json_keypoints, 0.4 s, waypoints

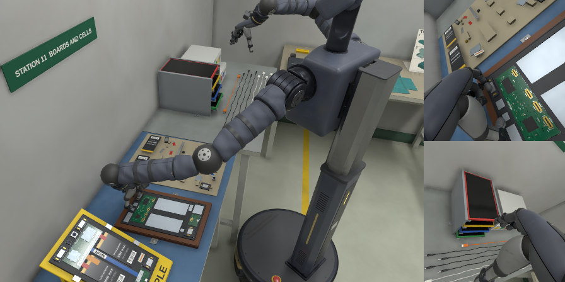R 504 -40 428, 0 0 -100, 100 0 0, 96, tips 15 -12 123, 21 106 124, 4 106 125, -13 107 122, -28 104 102. L 342 657 30, -8 10 -99, -54 83 13, 35, tips 16 -13 113, 15 -82 114, 6 -44 74, -10 -41 66, -21 -39 59. Base. Camera -428 1019 957, 57 -55 -61, -67 -74 5
{"right": {"points": [503.9, -39.7, 547.7, 445.9, -39.5, 427.7, 561.9, -39.5, 427.7], "thumb": [14.9, -12.0, 123.1], "index": [21.1, 105.6, 124.2], "middle": [3.9, 106.3, 125.3], "ring": [-12.6, 106.7, 121.6], "little": [-28.2, 104.4, 102.2]}, "left": {"points": [351.0, 644.1, 149.4, 326.9, 679.7, 34.0, 356.6, 633.6, 26.8], "thumb": [15.5, -12.7, 113.5], "index": [15.0, -82.4, 113.8], "middle": [6.1, -43.5, 74.0], "ring": [-9.8, -40.5, 65.8], "little": [-21.5, -39.0, 59.5]}, "base": [0.0, 0.0, 0.000]}

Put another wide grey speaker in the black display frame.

{"right": {"points": [504.4, -37.7, 548.3, 446.4, -37.7, 428.3, 562.4, -37.7, 428.3]}, "left": {"points": [346.7, 630.8, 173.3, 323.8, 665.5, 58.0, 350.7, 624.0, 51.0], "thumb": [15.6, -17.0, 107.0], "index": [15.3, -78.1, 108.9], "middle": [6.1, -43.5, 73.4], "little": [-21.0, -39.1, 59.7]}}
